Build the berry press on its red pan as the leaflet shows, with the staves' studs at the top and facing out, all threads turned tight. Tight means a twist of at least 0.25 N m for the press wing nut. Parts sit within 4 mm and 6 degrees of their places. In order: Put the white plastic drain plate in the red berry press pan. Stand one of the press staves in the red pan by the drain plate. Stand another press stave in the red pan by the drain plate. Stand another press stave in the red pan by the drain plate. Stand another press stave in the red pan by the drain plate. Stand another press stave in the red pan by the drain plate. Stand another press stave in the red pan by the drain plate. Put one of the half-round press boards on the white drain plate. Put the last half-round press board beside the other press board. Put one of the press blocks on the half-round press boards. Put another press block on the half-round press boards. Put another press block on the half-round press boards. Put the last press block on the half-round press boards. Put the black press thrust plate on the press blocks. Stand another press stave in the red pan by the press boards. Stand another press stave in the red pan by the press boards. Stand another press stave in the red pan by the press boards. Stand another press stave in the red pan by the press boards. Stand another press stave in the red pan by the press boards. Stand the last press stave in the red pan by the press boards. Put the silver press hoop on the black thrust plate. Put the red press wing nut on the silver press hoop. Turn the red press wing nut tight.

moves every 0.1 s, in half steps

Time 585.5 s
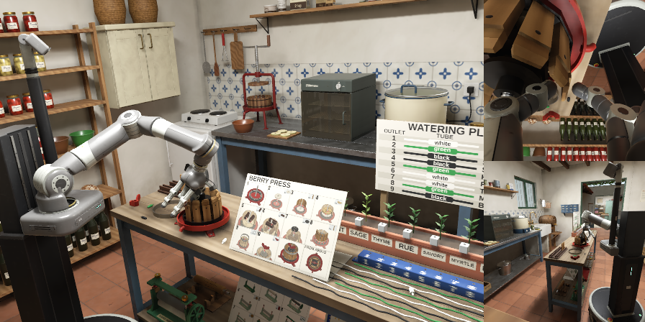C517 R434663648463589527437497423021t500477675i530617664m500521678r470615665e377584683

Ri500507494r500508493
R500498500r500504496
R500486500r500503497
R500466500i500503497r500505496
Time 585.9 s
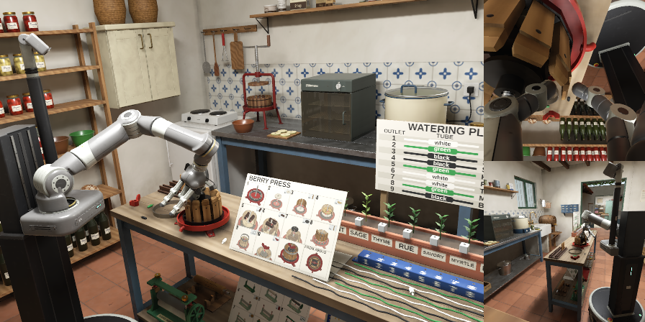C517 R434662648463589527437497423021t500477675i530622660m500521678r470620661e377583682

R499450502
R499440508
R495446526496498498500i500504496
R494462548493498495500e464490532
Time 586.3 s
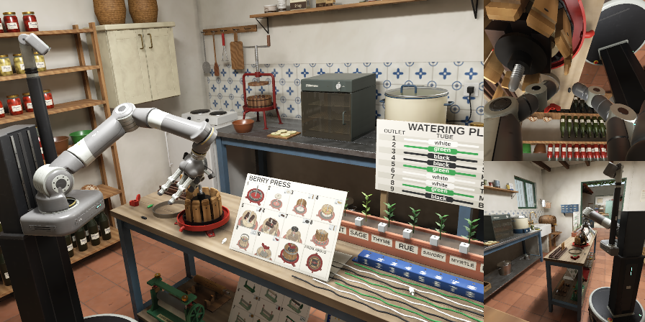C517 R434651649464589527437498423021t500476675i530622660m500521678r470625657e373575681

R492480567492500494500e458510549
R490496577492500494500i500503497
R489506589490500493500
R489510604487500490500
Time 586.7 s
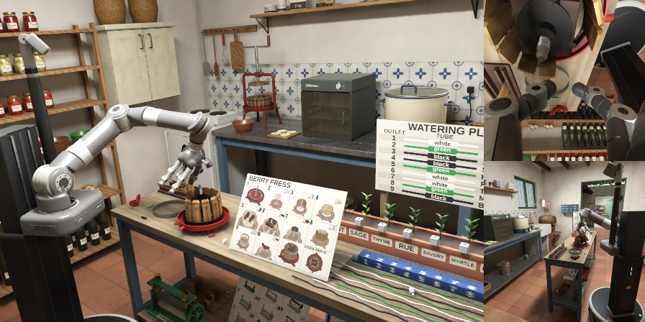C517 R432648667469593519437495423021t500476675i530621660m500521678r470625657e362579694

R486512616485498489500
R484512620485498489500e437558564
R487512619487500490500i500503497e440564557
R487512619487500490500
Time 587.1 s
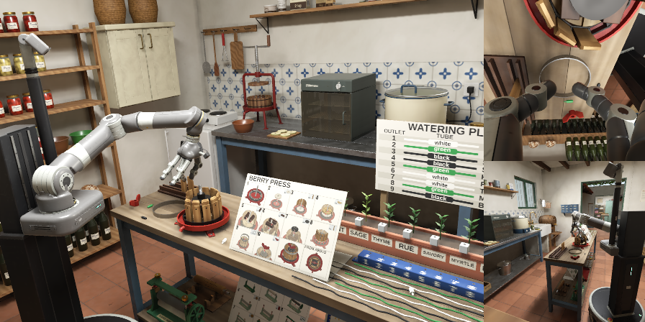C517 R429650694477597507437491423021t500476675i530621660m500521678r470625657e348592708

R487512619485500489500
R485512618486500487500i500503497
R486512616488500488500
R486512612489502491500
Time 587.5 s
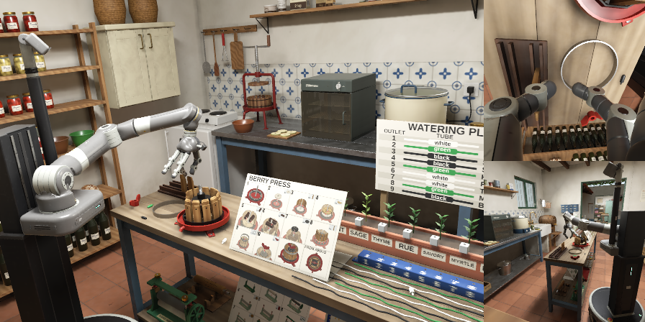C517 R426653720486599496436487424021t500476675i530619662m500521678r470625657e339604715

R489510594491502491500i500503497
R492508567492500492500
R496504538i500503497e502500501
R501500513501500498500i500507494
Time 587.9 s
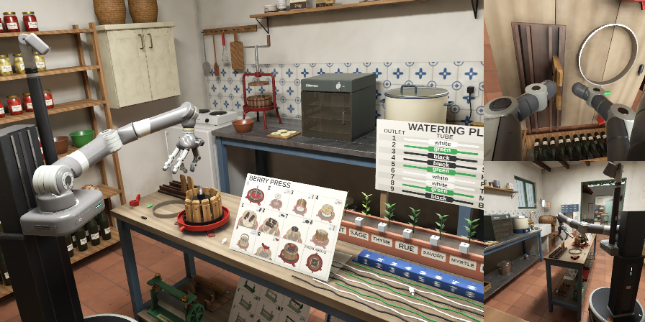C517 R424655735490599488435485426021t500476675i530618663m500521678r470625657e339608716

R502498501
Ri500508493
Ri500503497
R501514498
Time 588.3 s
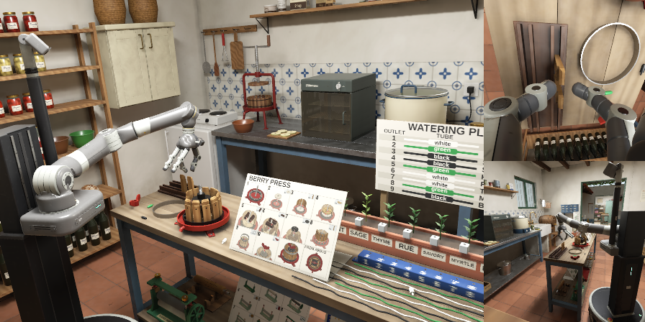C517 R424655736491599489435486426021t500476675i530625657m500521678r470625657e338608716

R499540497502500501500
R499556497
R501554498
R501536498501500498500
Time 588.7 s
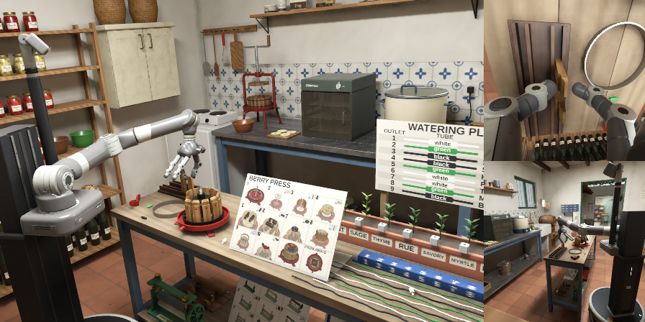C517 R424664736490599490435486426021t500476675i530625657m500521678r470625657e337615717

hold
R498502499
hold
hold
